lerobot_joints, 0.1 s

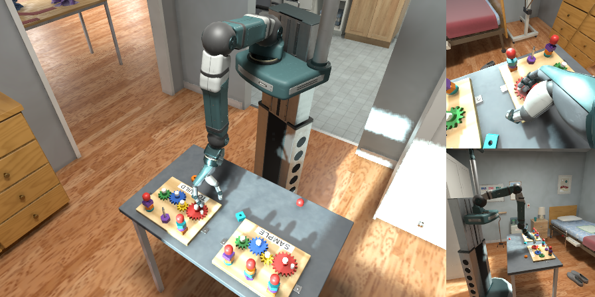R joints -23 69 113 -34 67, 482 224 93, -2 60 -80, 82 -44 -35, 60, tips 15 9 124, 21 84 126, 4 85 125. Torso joints 859. Base. Camera 852 863 1020, -42 -61 -67, -82 57 -2
{"j1.pos": -23.5, "j2.pos": 68.9, "j3.pos": 113.3, "j4.pos": -33.8, "j5.pos": 67.1, "grip.pos": 63, "thumb_x.pos": 14.7, "thumb_y.pos": 9.3, "thumb_z.pos": 124.0, "index_x.pos": 21.0, "index_y.pos": 84.5, "index_z.pos": 125.6, "middle_x.pos": 3.9, "middle_y.pos": 84.5, "middle_z.pos": 125.4, "t1.pos": 858.5, "forward.pos": 0.0, "left.pos": 0.0, "turn_left.pos": 0.0}

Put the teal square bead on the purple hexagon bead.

{"j1.pos": -30.2, "j2.pos": 72.7, "j3.pos": 115.1, "j4.pos": -46.2, "j5.pos": 47.2, "grip.pos": 63, "thumb_x.pos": 14.6, "thumb_y.pos": 8.5, "thumb_z.pos": 124.5, "index_x.pos": 20.7, "index_y.pos": 84.5, "index_z.pos": 125.9, "middle_x.pos": 4.4, "middle_y.pos": 85.3, "middle_z.pos": 125.5, "t1.pos": 858.5, "forward.pos": 0.0, "left.pos": 0.0, "turn_left.pos": 0.0}
